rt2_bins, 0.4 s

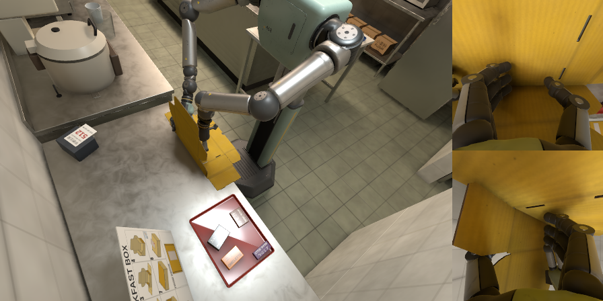R 525 -96 841, 53 60 -60, -82 54 -19, 56, tips 0 -38 144, 23 35 146, 0 36 146, -23 36 146. L 502 43 829, 19 12 -97, -2 99 12, 56, tips 0 38 145, 23 -35 146, 0 -36 147, -23 -36 147. Base. Camera 868 598 1780, -42 -41 -81, -82 55 15

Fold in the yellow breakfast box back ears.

0 127 129 121 128 128 128 146 128 128 128 128 128 128 128 128 128 128 128 128 128 128 128 128 128 128 141 128 128 128 128 127 128 128 128 128 128 128 128 128 128 128
